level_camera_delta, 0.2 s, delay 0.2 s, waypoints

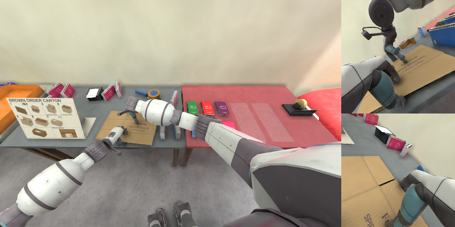R -285 744 560, 3 100 -5, -41 6 91, 119, tips 21 -9 151, 29 132 153, 7 129 155. L -329 738 371, 2 97 25, -6 26 -97, 45, tips 20 -23 154, 30 -88 155, 6 -88 154. Base. Head -14 52. Camera 769, 0 78 62, 100 0 0

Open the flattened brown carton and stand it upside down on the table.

R501511495498501500486t504501501i504492503m497497501 L501489508513500499484t506475495i500500500m500500500 B500500500 E499500
